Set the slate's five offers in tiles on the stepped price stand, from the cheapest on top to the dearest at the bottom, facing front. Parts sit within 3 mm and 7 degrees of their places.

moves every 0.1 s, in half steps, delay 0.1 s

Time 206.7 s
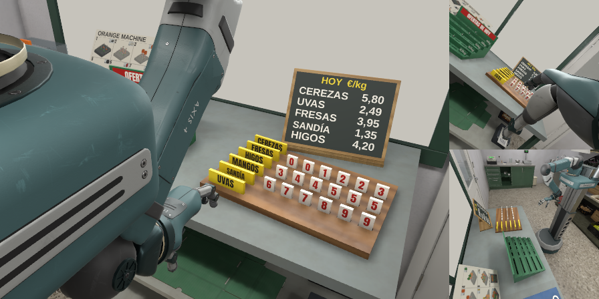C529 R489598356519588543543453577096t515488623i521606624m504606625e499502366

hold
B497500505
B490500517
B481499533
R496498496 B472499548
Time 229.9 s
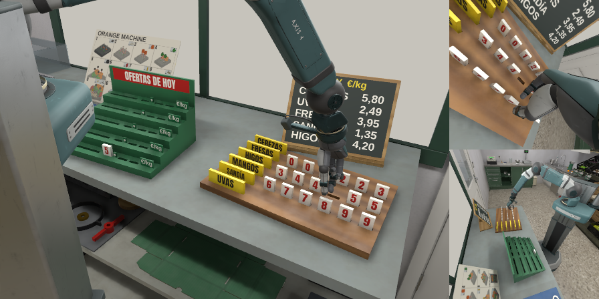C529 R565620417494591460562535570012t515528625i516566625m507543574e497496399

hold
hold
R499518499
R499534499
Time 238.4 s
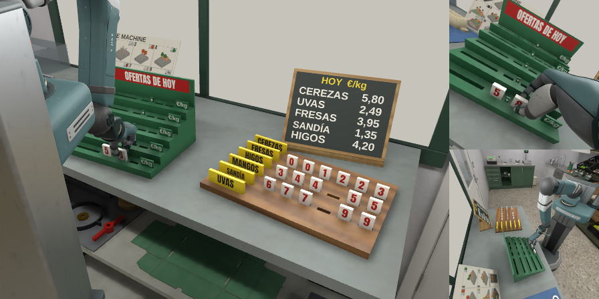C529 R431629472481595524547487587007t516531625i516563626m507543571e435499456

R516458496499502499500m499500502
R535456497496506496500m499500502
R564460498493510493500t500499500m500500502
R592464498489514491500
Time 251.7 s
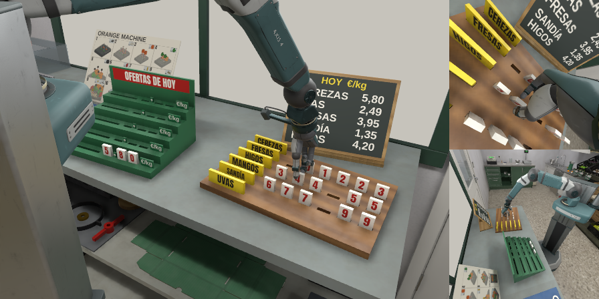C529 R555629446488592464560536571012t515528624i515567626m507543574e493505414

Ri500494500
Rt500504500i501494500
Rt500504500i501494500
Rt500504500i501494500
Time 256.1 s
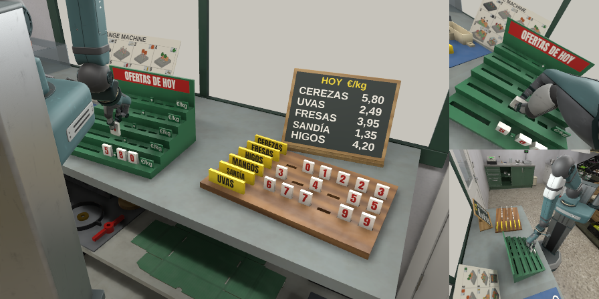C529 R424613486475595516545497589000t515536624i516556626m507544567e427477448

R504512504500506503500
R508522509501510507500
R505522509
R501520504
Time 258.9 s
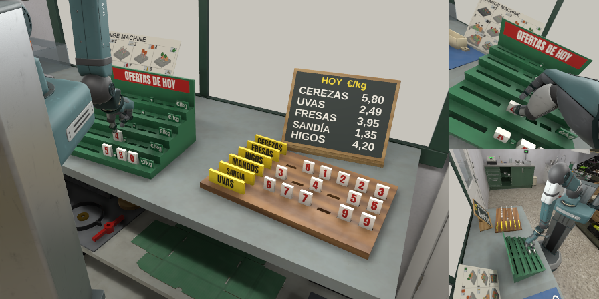C529 R427615488475594525549490587009t515530624i515563626m506544572e430481450

R588474474495510489500m500500501
R604478470492512486500m500499501
R614482466492514486500
R620486467492514486500m500499501
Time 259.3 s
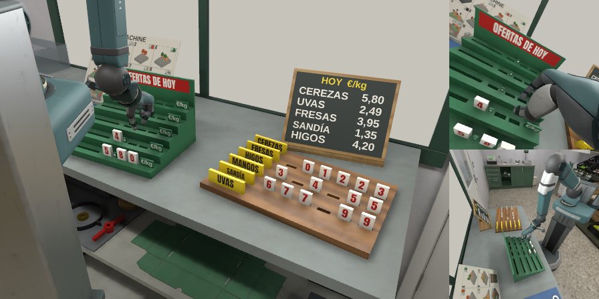C529 R445610482485596522555490583010t515529624i515564626m506544574e439476445

R623490467489514486500
R621492465488514487500
R624494465488514487500
R623496464488512487500
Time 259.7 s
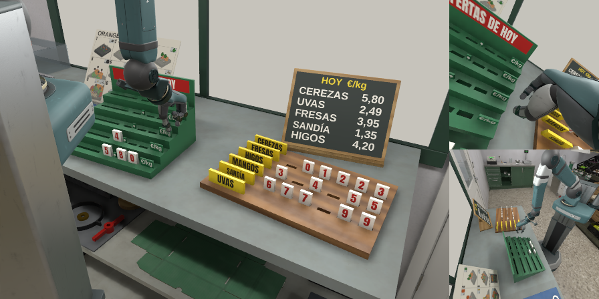C529 R471608475496599515562490578010t515529624i515564626m506543574e453472436

R624496465488510487500
R624498465486510488500
R623498464486508491500
R623500464486506491500
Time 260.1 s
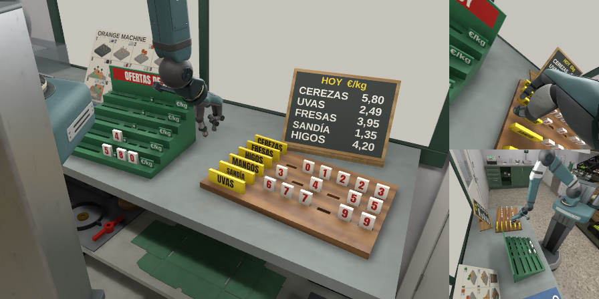C529 R498608467505600506567492574010t515529624i515564626m506543574e464472428

R623502464486506491500
R623502464486504491500
R623502467485502492500
R621506465486502494500
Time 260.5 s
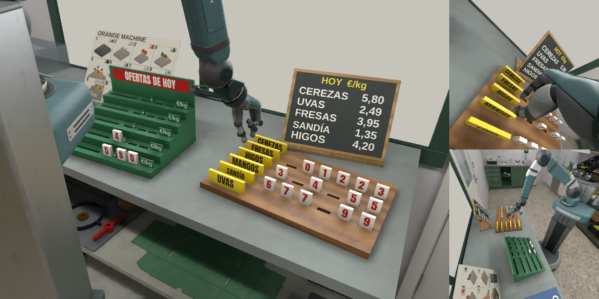C529 R524608460511599495569496572010t515529624i515564626m506543574e474474420

R621506465486500494500
R621508465486498494500
R621510465486498494500
R620512467486496497500
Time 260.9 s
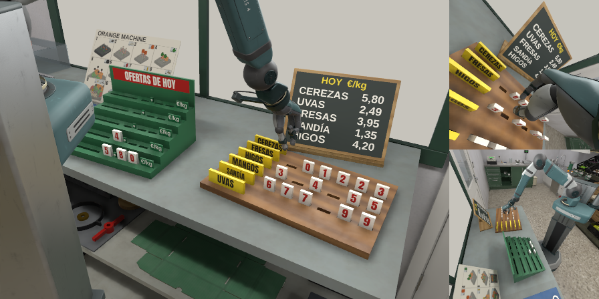C529 R550610452514598484569502572010t515529624i515564626m506543574e484481414

R620512467486496497500
R618516465487494495500
R617520467487494495500
R607526470489494497500
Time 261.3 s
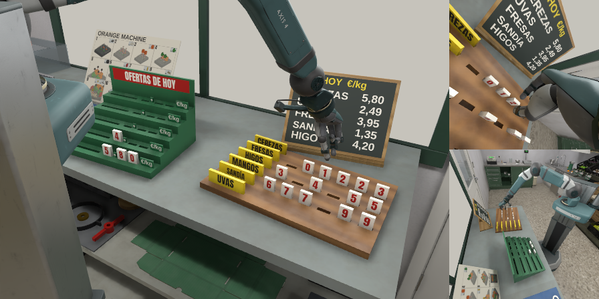C529 R576613444517595474567508574010t515529624i515564626m506543574e493495410

R594530474489494497500
R566534482492494497500
R540532490
R517520498499498499500
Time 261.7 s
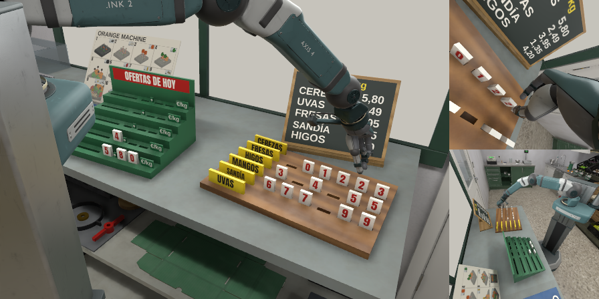C529 R595620439519593468564513576010t515529624i515564626m506543574e499519406

hold
hold
hold
hold
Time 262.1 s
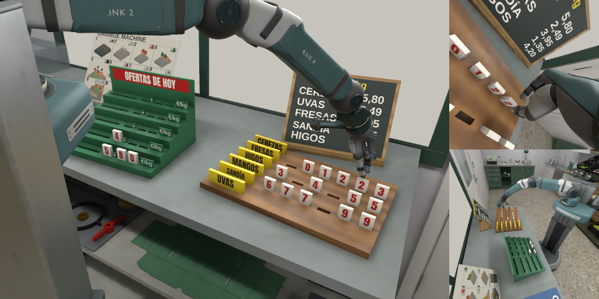C529 R595621439519593468563514576010t515529624i515564626m506543574e499521406

R500516500
R501530499
R501534499
R500530500
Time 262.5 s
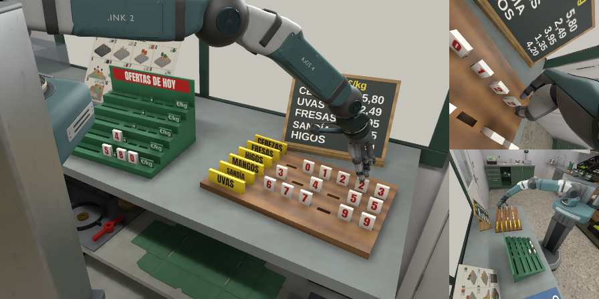C529 R595625439519593468563514576010t515529624i515564626m506543574e499524406

R497522500
R499514501t500505500i500494500
hold
R500502500t500505500i500494500
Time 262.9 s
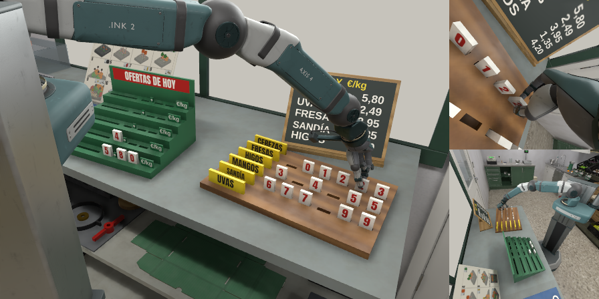C529 R595630439519593468563513576007t515531624i515562626m506543574e499529405

Rt500504500i501494500
Rt500504500i501494500
Rt500504500i501493500
Rt500503499i500496498
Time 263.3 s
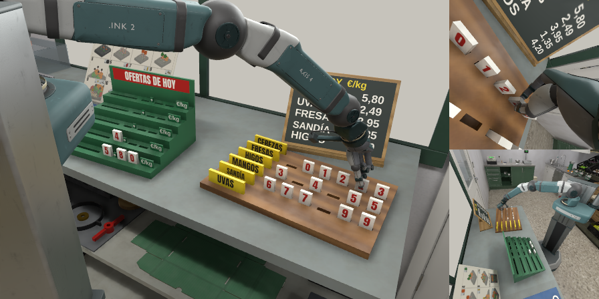C529 R595630439519593468563513576000t515535625i516556627m506543574e499530405

Rt501505498i501494497m500500497
R499500501t501506498i501495498
R493496504t501506498i501497498m500500497
R486490508500498500500i501498498m500500497
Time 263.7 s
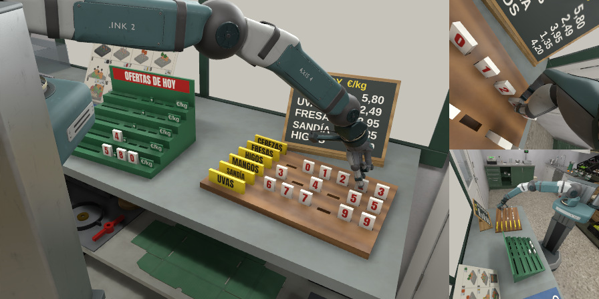C529 R595629439519593468563513576000t515533625i516553626m506543571e499528406

R483492511
R484494509500498500500t500507498i500497498m500500497
R490490507500498500500
R493482504m500500497
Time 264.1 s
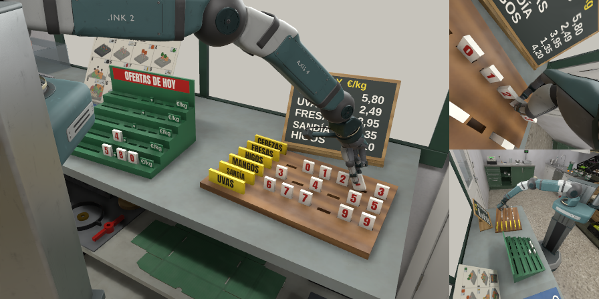C529 R592628441520593468562513577000t516535624i516556626m506544569e499524407

R491470505
R487458507500498500500
R480436511
R471416516501498501500
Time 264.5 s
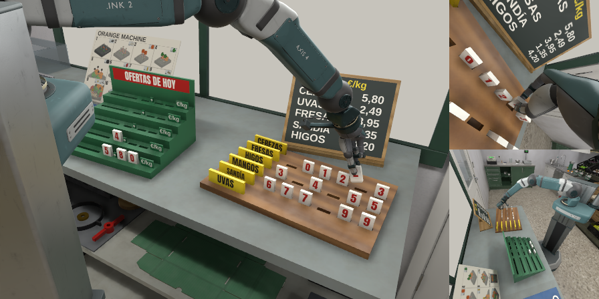C529 R590620442521593468561513578000t515535624i516556626m506544566e498516408

R458400520501496501500
R447390523
R437390524503498503500
R430394525504500504500
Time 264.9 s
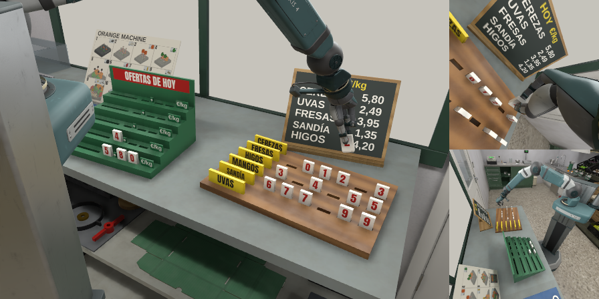C529 R580598447521593470559512580000t515535624i516556626m506544566e493494409

R423400523505500506500
R416404525507500504500
R409410526507502504500
R403418526508502506500
